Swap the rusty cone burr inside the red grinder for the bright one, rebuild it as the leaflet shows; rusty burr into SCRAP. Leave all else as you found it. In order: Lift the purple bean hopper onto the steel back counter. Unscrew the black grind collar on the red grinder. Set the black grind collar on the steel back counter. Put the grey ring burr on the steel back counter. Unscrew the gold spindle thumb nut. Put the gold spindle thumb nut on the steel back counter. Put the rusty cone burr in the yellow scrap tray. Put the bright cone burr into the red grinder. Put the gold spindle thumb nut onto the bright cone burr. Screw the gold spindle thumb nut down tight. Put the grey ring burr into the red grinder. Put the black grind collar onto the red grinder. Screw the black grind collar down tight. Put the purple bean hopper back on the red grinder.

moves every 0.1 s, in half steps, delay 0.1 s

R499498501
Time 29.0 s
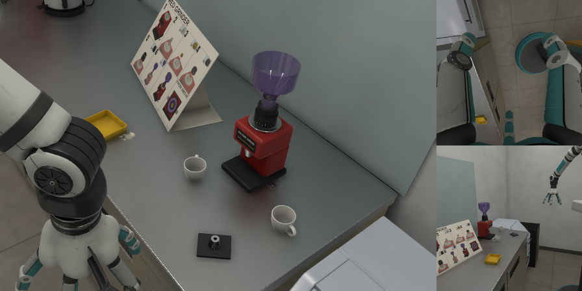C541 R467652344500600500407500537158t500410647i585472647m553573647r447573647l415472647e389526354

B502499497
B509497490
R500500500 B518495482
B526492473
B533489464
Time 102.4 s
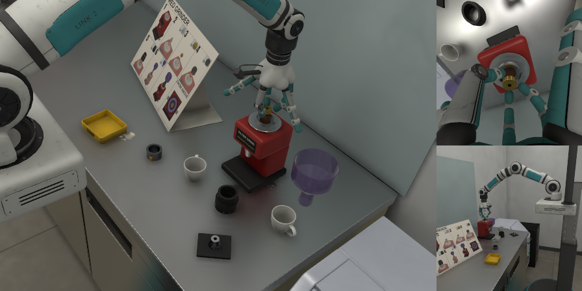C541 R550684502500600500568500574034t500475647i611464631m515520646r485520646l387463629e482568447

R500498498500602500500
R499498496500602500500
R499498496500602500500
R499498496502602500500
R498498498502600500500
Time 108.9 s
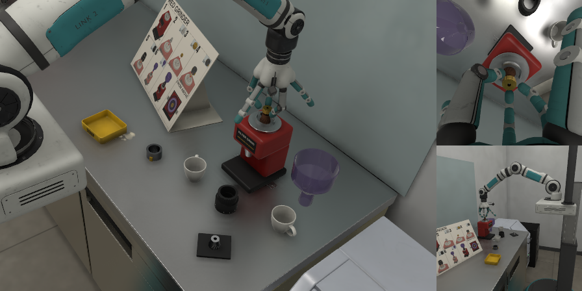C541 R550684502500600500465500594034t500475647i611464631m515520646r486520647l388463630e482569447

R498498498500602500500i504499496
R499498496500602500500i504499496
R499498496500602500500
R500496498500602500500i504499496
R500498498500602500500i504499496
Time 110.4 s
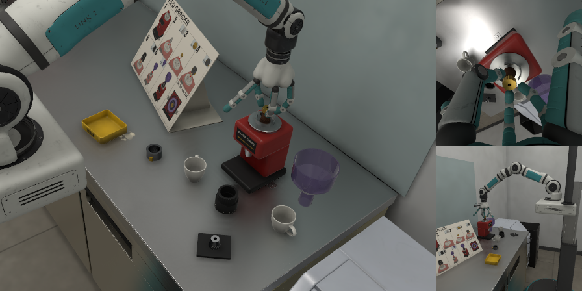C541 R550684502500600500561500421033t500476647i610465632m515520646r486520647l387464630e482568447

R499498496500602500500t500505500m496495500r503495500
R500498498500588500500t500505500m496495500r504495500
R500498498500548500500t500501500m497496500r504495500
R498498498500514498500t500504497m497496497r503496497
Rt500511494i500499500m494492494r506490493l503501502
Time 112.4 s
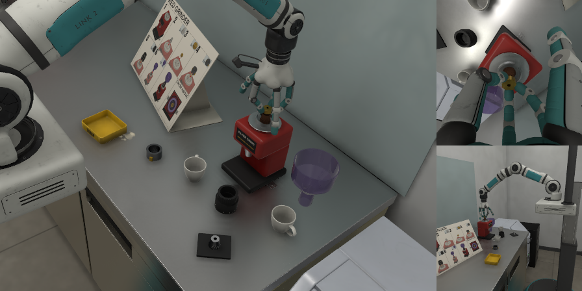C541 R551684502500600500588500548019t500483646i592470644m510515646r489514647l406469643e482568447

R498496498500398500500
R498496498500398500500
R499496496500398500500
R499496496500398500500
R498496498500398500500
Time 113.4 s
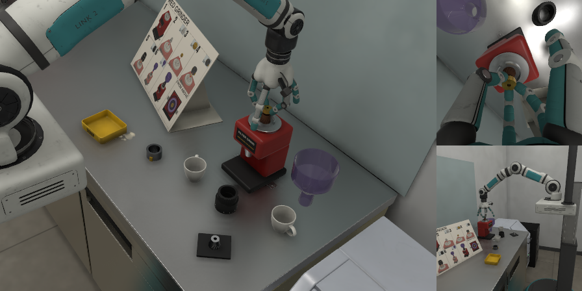C541 R550684502500600500421500562019t500482646i590471645m510514646r489513647l411471645e482568447

R498496498500400500500
R499498496500400500500
R499498496500398500500
R501498496500402500500
R500494498500438500500
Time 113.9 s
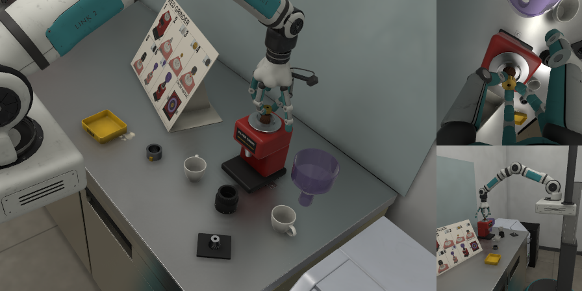C541 R550684502500600499402500479019t500482646i590471645m510514646r490514647l411471645e482568447

R498490498502478500500
hold
R499496496
hold
hold
R498488498m493489494r509486491
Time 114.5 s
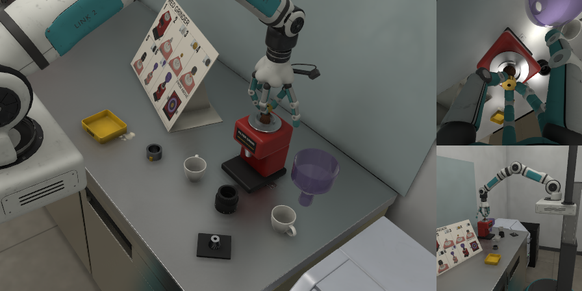C541 R550683502500600500412500452019t500482646i590471645m510514646r490514647l411471645e482568447

R497476497500502500500
R487464505500512500500
R472462514500524500500
R456478523500530500500
R444496531500534500500
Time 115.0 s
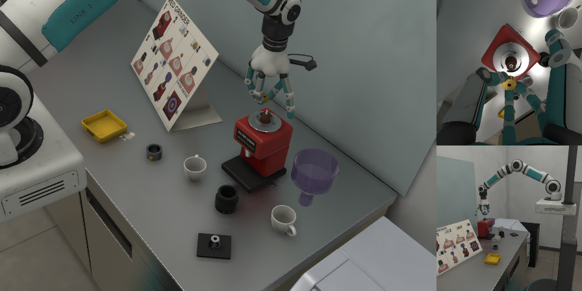C541 R546676505500600500407500464019t500483646i590471645m511514646r490514646l411471645e479563447

R439512534500534500500
R442520532500534500500
R444532531500536502500m493488493r508485491
R447540527500536502500
R451544526500534500500
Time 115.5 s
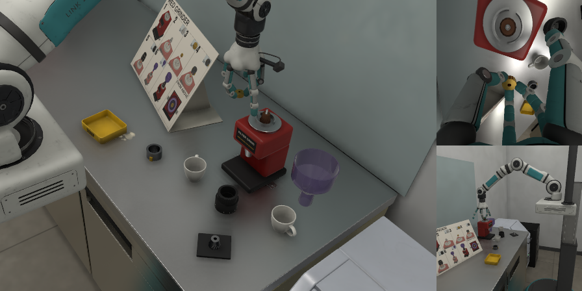C541 R530682515500600499400500497019t500482646i590471645m511514646r490514646l411471645e473562452

R456548523502534500500
R459554520502534500500
R463556519500534500500
R466560517500534500500
R470562514502536500500
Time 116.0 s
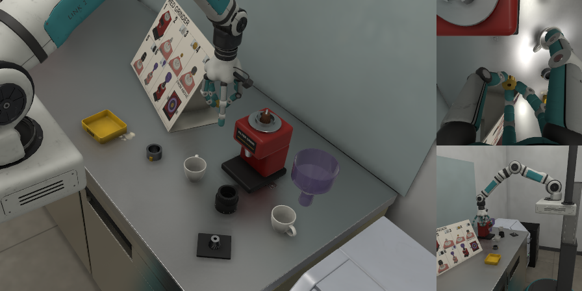C541 R519697521500600499405500530019t500482646i590471645m511514646r490514646l411471645e470568459

R475564513502536500500
R479564510500534500500
R482566506500534500500
R484568507500534498500m492489493
R489570504500534498500
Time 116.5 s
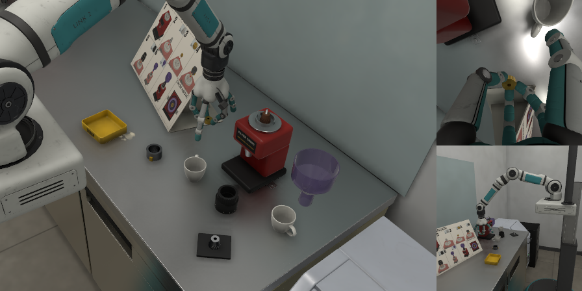C541 R512716525499600499420500560019t500482646i590471645m511514646r490514646l411471645e470581465

R491568502502536500500
R494566499502534500500
R497560497502528498500
R498544498500516500500
R500528498500506500500
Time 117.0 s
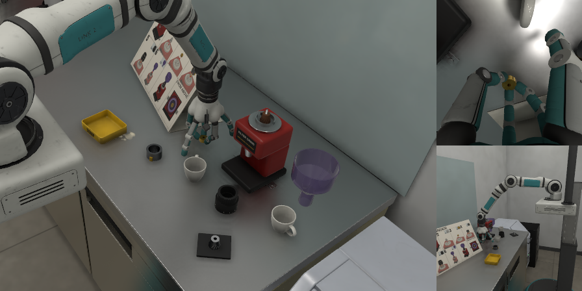C541 R511735526500600500442500581019t500482646i590471645m510514646r490513646l411471645e471596469

R500516498
R498510498
hold
hold
hold
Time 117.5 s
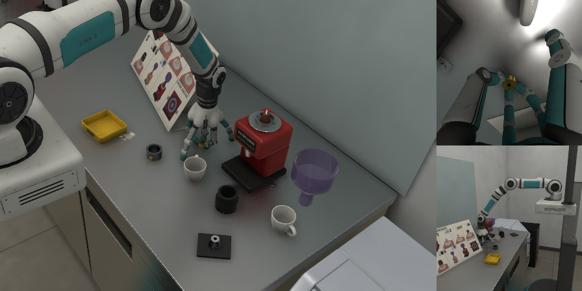C541 R511739526500600500443500582019t500482646i590471645m510514646r490513646l411471645e471601470

Rt500512493m494491494r506488493
R500496498t500504498m498497498r502496498
Rt500499500m500501500r500501500
Rr500501500
Rm501501500r500501500
Rt500500499r499500500
Rt500497500i502500499m502502500r498502500l498499499
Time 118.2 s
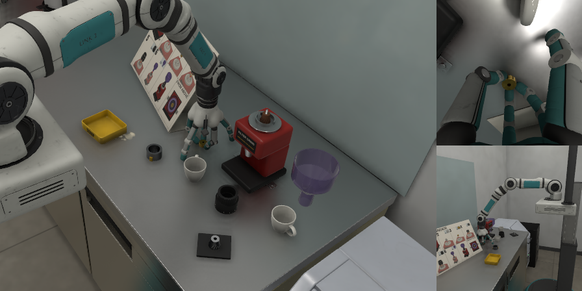C541 R511739526500600500443500582023t500480647i590471645m511516647r489515647l411471645e471601469

Rt500493500i509497495m504505500r495506499l491497496
Ri513496492m503504500r496506499l487496493
Rt500497500i513496492m502503500r498504500l487496492
R499494496i511496492l488496491
R499480496i509497494m501501500r500501500l489496491
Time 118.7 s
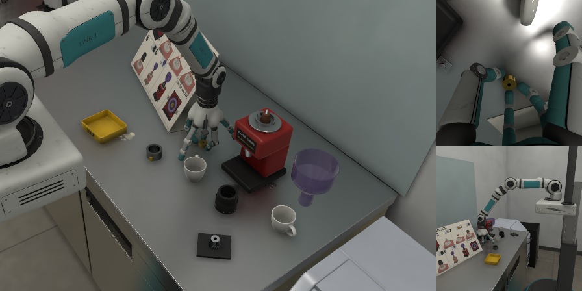C541 R511739526500600500443500582035t500474647i601467638m514520647r485520646l399468639e471601469

R500462498i507498495
R501436496500492500500i506498495l495498496
R503414495500484500500l497499498
R508402492500482500500i503499497
R513400488500480500500
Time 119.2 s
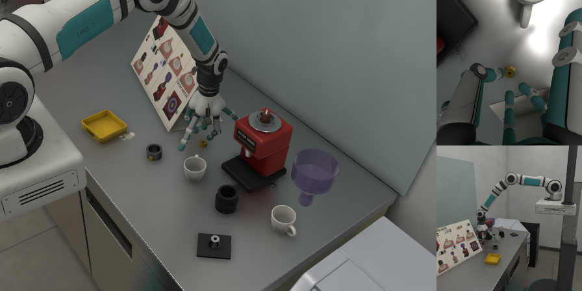C541 R511725526500600500438500578036t500474647i610464631m515521647r485521646l387463629e471589468

R522400484500478500500
R529400480500480502500
R536404475500480502500
R545410471498480500500
R555420465498480500500
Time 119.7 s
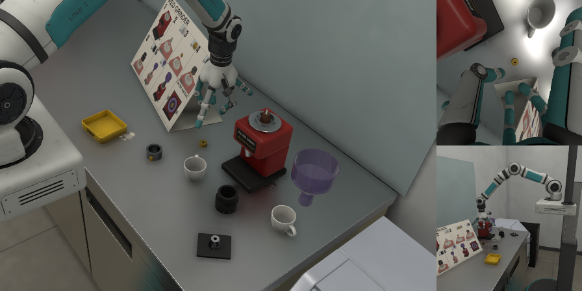C541 R517701522500600501425499566036t500474647i611464631m515521647r485521646l388463630e470569460

R562428460500480500500
R569438456500480500500
R576450451500478500500
R579472448500480500500
R579492450500482500500
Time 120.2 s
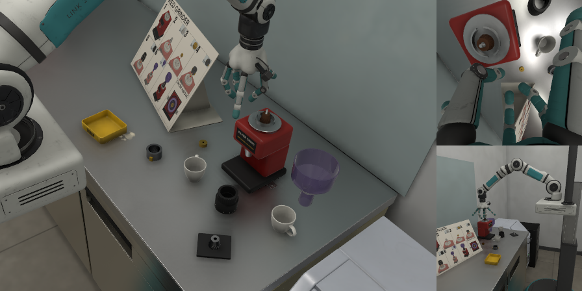C541 R536680511500600500412500548036t500474647i611464631m515521647r485521646l388464630e475562450

R562516462498484500500
R539534474498486500500
R515540487
R503536495
R498520498
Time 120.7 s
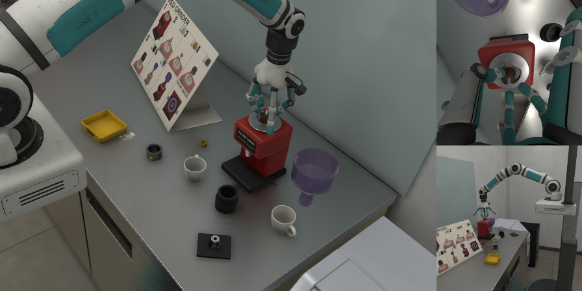C541 R551685502499600499407499536036t500474647i611464631m515521647r485521646l388464630e483570447

hold
R498498498
hold
Rt500502500m499499500r500499500
R498500498t500505500m497496500r502497500
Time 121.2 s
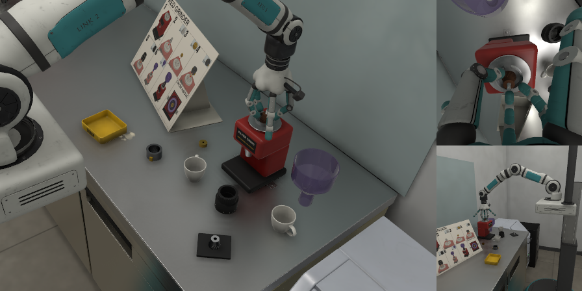C541 R550688502500600499407500536036t500474647i611464631m515521647r485521646l388464630e483571448

R498502498
Rt500505500m497496500r502497500
Rt500505500m497496500r503496500
Rt500505500m497496500
Rt500505500m497496500r503496500
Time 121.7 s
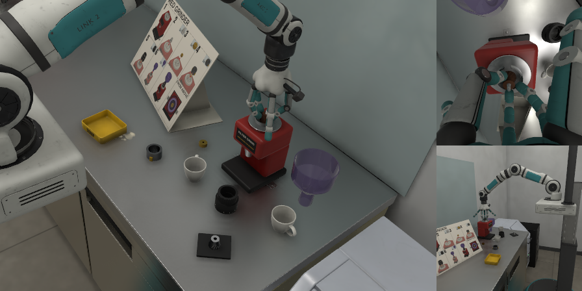C541 R550689502500600499407500536025t500481647i611464631m512516647r487518646l388464630e483571448

Rt500501500m497496500r503496500
Rr503496500
Rt500499499m499500499r501498500
Rt500507497i501500499m497496497r502497498
Rt500513494i498501502m494492495r504494496l503501503
Ri494502505l507502506
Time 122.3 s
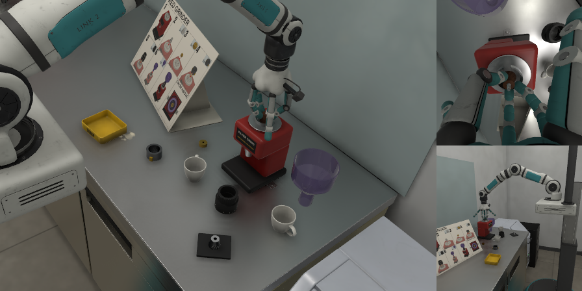C541 R550689502500600499407500536017t500483647i611464631m510513647r490513647l388464630e483571448

Rt500510495i493502506r505494496l508503507
R498484498i493502506l507502506
R498468498i496501503l506502505
R498448498t500510495i497501502m494492495r505493495
R496434499t500511494l503501502
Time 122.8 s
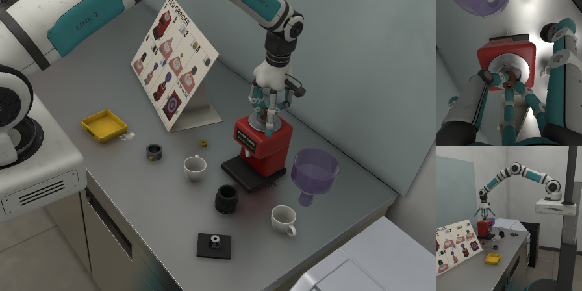C541 R550686502500600500407500536016t500484647i602467638m510512647r490514647l397466637e483569447

R479432504t500512493i498501501m493491493r506492494l502501501
R457440509t500513493i497501502m492490493r507491494
R429456517i496501503l503501502
R407470525i496501503l505502503
R396482528i498501501
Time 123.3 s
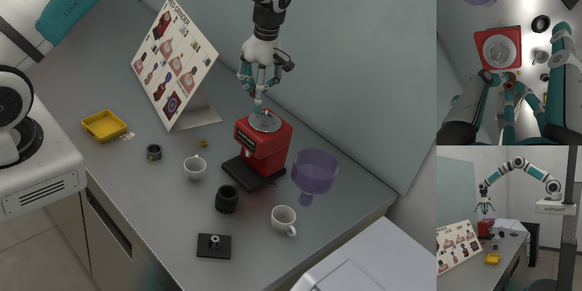C541 R538669506500600500407500536016t500485646i598468641m509512647r490513646l401468640e475557446

R394490528i502499498l503501502
R394498526i503499498l503501501
R394504526
R396510528
R396514528l503501501
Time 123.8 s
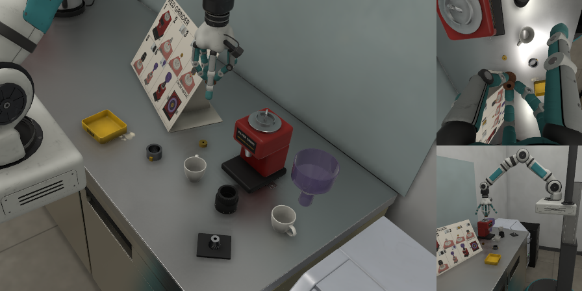C541 R509669514500600499407500536016t500485646i598468642m509512647r490513646l407470643e460547448

R396518526
R396522524
R398526525
R398530527
R400536525
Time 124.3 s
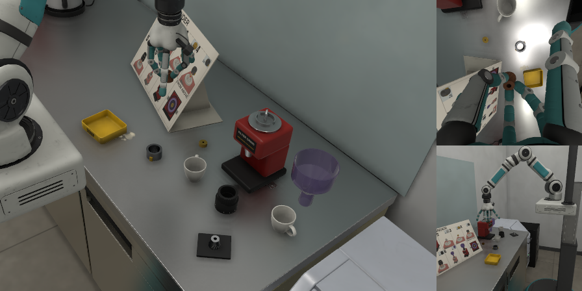C541 R482675522500600499407500536016t500485646i599468641m509512647r490513646l410471644e448545453

R403540524
R405546524
R409552523
R413560522
R420566521
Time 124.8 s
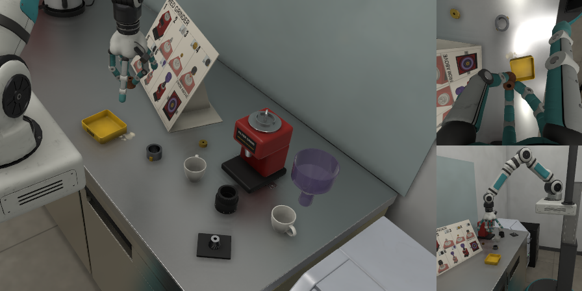C541 R453689530500600499407501536016t500485646i599468641m509512647r490513646l410471644e438550462

R427576517
R435584514
R448590511
R461592508
R479582504
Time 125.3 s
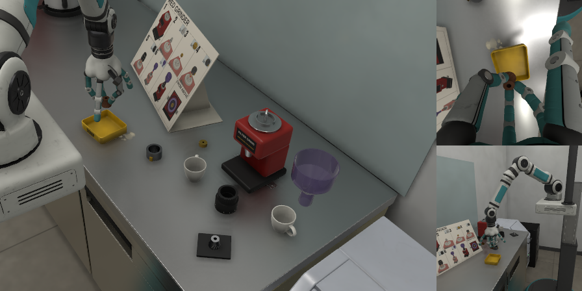C541 R435713535500600499407500536016t500485646i599468641m509512647r490513646l410471644e429566475

R490562500
R497532497
hold
R500496498m492491494l501500501
hold
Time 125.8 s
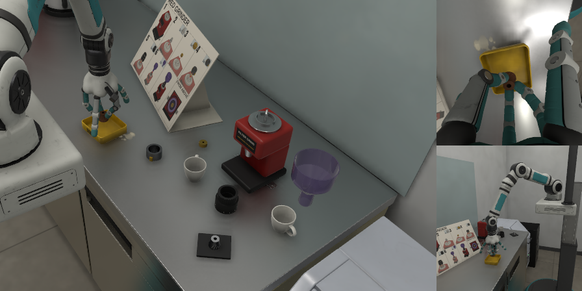C541 R433725536500600499407500536016t500485646i599468641m509512647r490513646l410471644e428577480

hold
hold
R502512498
R502528498
R500534498
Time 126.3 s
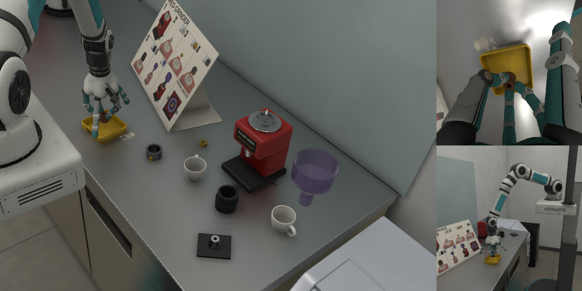C541 R433726536500600500407500536016t500485646i599468641m509512647r490514646l410471645e428578480

R500530498
R498522498
R499516496
R499510496
R500506498
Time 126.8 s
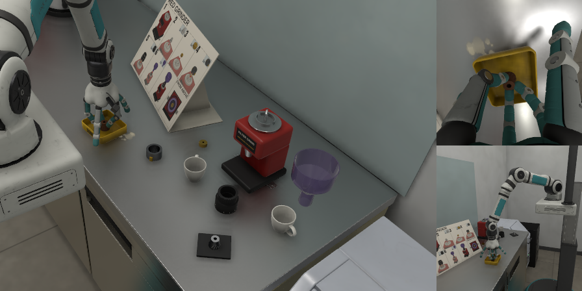C541 R433735536500600499407500536016t500485646i599468641m509512647r490514646l411471645e429585482

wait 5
Rt500506497m496495497r504495497
Rt500499500m500499500r500499500
Rm500501500r500501500
Rm500501500r500501500
Rt500500499m500501499r500501499
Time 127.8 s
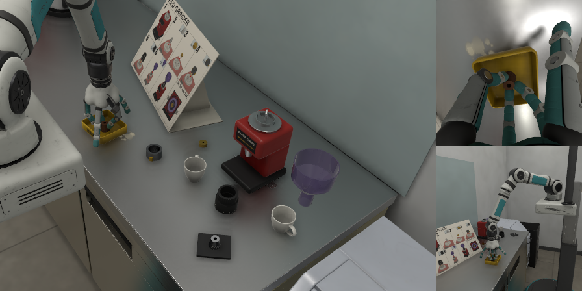C541 R433735536500600500407500536019t500483647i599468641m510513647r489514647l411471645e429585483

Rt500499499m501501499r499501499
Rt500495500m503504500r497504500l498499499
R500496498t500492500i506498495m505507500r495507500l488496493
Rt500494500i509497493m504505500r496505500l487496492
Rt500497500i507498495m502503500r498502500l487496492
Ri511497491r500500501l488496491
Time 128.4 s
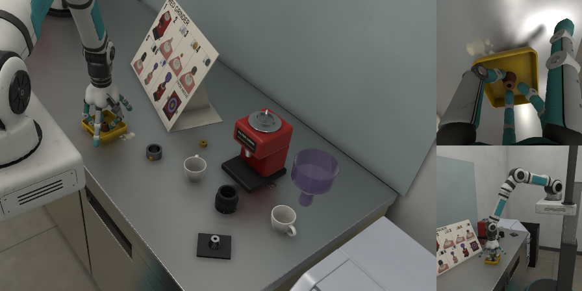C541 R434735536500600500407500536033t500476646i603466638m514519646r485520646l400468639e429585482

Ri507498494l489496492
hold
Ri503499497l496499496
hold
Rl498499498
